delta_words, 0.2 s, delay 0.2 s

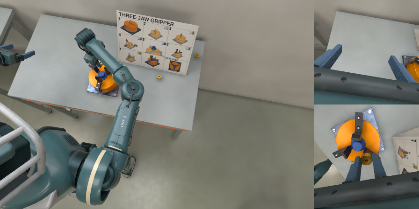R -295 896 465, 0 100 -1, 36 1 93, 26. L -671 841 506, 23 67 71, 95 0 -31, 110. Base. Camera 1079, -1 97 26, 100 1 0

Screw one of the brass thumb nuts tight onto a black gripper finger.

R left 74 up 2 away 28 tipaway 0 close 26 L right 0 tipaway 0 B500500500
